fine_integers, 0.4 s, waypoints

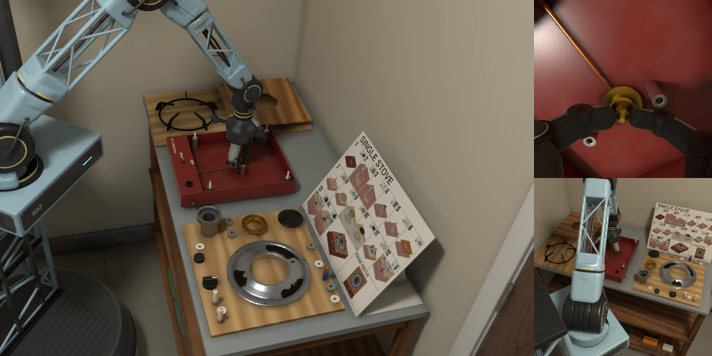R 473 512 42, 0 -1 -100, 1 100 -1, 12, tips 0 -20 157, 30 119 161, 0 16 159, -30 119 162. Base. Camera 999 -851 1247, -23 72 -65, 93 37 8
47251,51176,4245,-167,-31411,96,1248,0,-1970,15710,3034,11925,16150,0,1608,15901,-3034,11935,16151,0,0,0

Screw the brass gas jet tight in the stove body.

47205,51119,4207,-10684,-29594,43,0,0,-1296,15426,3034,10685,16977,0,621,15399,-3034,10639,17016,0,0,0
